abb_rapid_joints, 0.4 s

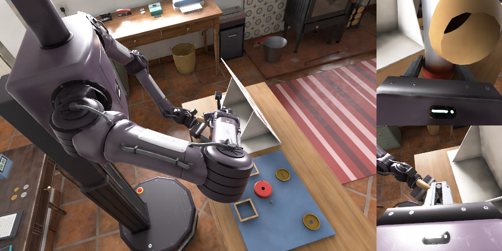R joints 79 38 -118 102 -10 3 -113, 460 31 984, 16 75 -65, 98 -20 0, 11. L joints 27 30 -98 61 37 22 -125, 457 33 811, 60 -76 -24, -79 -62 0, 70. Torso joints 878. Base. Camera 237 -579 1703, 10 63 -77, 94 -30 -13
T_ROB_R: MoveAbsJ [79.3,38.4,-118.0,101.6,-10.4,3.1,-112.6], vmax, fine, tool0;
T_ROB_R: g_MoveTo 10.7;
T_ROB_L: MoveAbsJ [26.8,29.6,-98.5,60.7,37.0,21.6,-125.3], vmax, fine, tool0;
T_ROB_L: g_MoveTo 69.8;
Set_torso [878.0];
Set_base [0.0,0.0,0.0];

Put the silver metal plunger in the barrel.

T_ROB_R: MoveAbsJ [78.7,38.3,-118.1,101.0,-10.0,3.2,-113.0], vmax, fine, tool0;
T_ROB_R: g_MoveTo 0.5;
T_ROB_L: MoveAbsJ [26.9,29.6,-98.6,60.8,36.7,21.3,-125.4], vmax, fine, tool0;
T_ROB_L: g_MoveTo 59.8;
Set_base [0.1,0.1,0.0];
